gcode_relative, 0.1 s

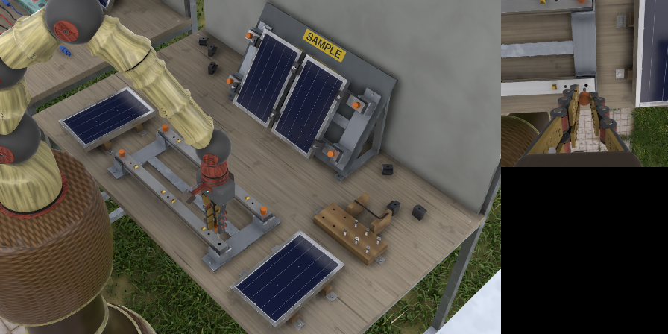R 349 -358 141, 0 1 -100, 0 -100 -1, 15. Base. Camera -291 -1207 1475, 45 51 -73, 75 -66 0

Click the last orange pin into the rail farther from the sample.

G91 G1 X-0.1 Y-0.7 Z-2.3 A0.2 B0.2 C0.0 S0.3
